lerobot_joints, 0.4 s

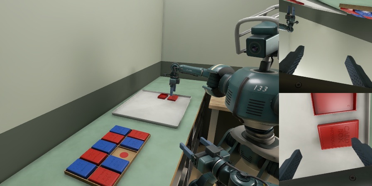R joints 101 140 -90 102 -97 98 7, 57 -645 75, 1 -1 -100, -70 -72 0, 103. L joints 50 54 -66 108 -22 41 -93, 413 43 140, -1 -100 -1, 100 -1 0, 85. Torso joints 368. Base. Camera 817 484 549, -36 -87 -34, -92 38 0
{"right_j1.pos": 101.3, "right_j2.pos": 139.5, "right_j3.pos": -90.1, "right_j4.pos": 102.4, "right_j5.pos": -96.9, "right_j6.pos": 97.9, "right_j7.pos": 6.5, "right_grip.pos": 93, "left_j1.pos": 50.0, "left_j2.pos": 53.8, "left_j3.pos": -66.2, "left_j4.pos": 107.9, "left_j5.pos": -22.3, "left_j6.pos": 40.6, "left_j7.pos": -93.0, "left_grip.pos": 77, "t1.pos": 367.9, "forward.pos": 0.0, "left.pos": 0.0, "turn_left.pos": 0.0}

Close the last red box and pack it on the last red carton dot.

{"right_j1.pos": 100.4, "right_j2.pos": 139.6, "right_j3.pos": -89.9, "right_j4.pos": 96.4, "right_j5.pos": -97.2, "right_j6.pos": 97.7, "right_j7.pos": 5.3, "right_grip.pos": 93, "left_j1.pos": 49.9, "left_j2.pos": 53.7, "left_j3.pos": -66.2, "left_j4.pos": 107.9, "left_j5.pos": -22.3, "left_j6.pos": 40.6, "left_j7.pos": -93.0, "left_grip.pos": 77, "t1.pos": 367.7, "forward.pos": 0.1, "left.pos": 0.1, "turn_left.pos": 0.0}
